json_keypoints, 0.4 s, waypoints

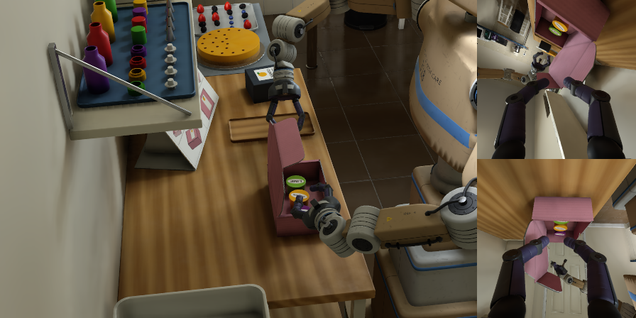R 443 -161 142, 5 72 -70, -100 6 -1, 23, tips 0 -20 146, 0 20 147. L 444 182 187, 14 -95 -27, 86 25 -45, 23, tips 0 20 146, 0 -20 147. Base. Camera 660 1454 1237, -4 -81 -59, -99 9 -6
{"right": {"points": [437.2, -247.2, 225.6, 464.5, -162.6, 142.1, 421.2, -160.0, 141.8], "thumb": [0.0, -20.3, 146.4], "index": [0.0, 19.7, 147.2]}, "left": {"points": [427.0, 296.1, 219.4, 461.9, 186.9, 177.8, 425.2, 176.3, 197.0], "thumb": [0.0, 19.7, 146.2], "index": [0.0, -19.8, 146.6]}, "base": [0.0, 0.0, 0.000]}

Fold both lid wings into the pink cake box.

{"right": {"points": [448.7, -295.0, 224.2, 482.1, -193.3, 165.8, 439.3, -188.3, 165.9], "thumb": [0.0, -20.8, 146.2], "index": [0.0, 19.8, 147.1]}, "left": {"points": [437.9, 304.8, 241.8, 473.2, 204.1, 182.8, 433.2, 192.9, 193.7], "thumb": [0.0, 19.9, 146.2], "index": [0.0, -19.6, 146.7]}}
